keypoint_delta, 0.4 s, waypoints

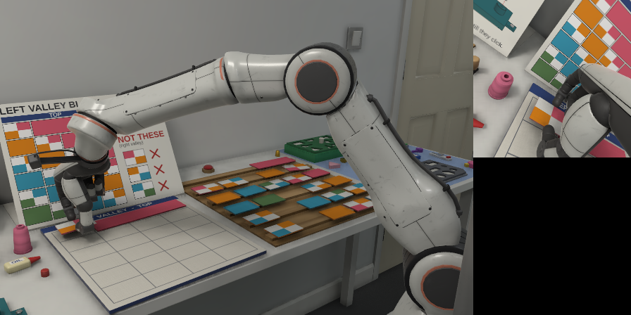R -341 454 933, 2 100 3, -58 -1 82, 26, tips 23 33 155, 24 98 157, 9 63 91, -14 60 82, -31 59 74. Base. Camera 479, 1 30 96, 100 -2 0

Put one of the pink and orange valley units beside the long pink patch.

R495502500487500510502500485t500504499i501495499m500499501r500500500l501499501
